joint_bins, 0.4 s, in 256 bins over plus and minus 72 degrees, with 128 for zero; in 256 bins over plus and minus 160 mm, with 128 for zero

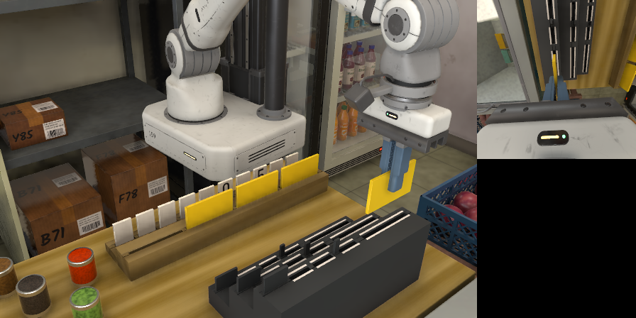R joints -76 44 59 0 77 82, 221 656 189, 1 0 -100, -10 -100 0, 4. Torso joints 490. Base. Camera 787 949 558, -59 -64 -49, -73 68 -1

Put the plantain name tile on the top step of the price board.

128 129 128 128 127 128 0 128 128 128 128
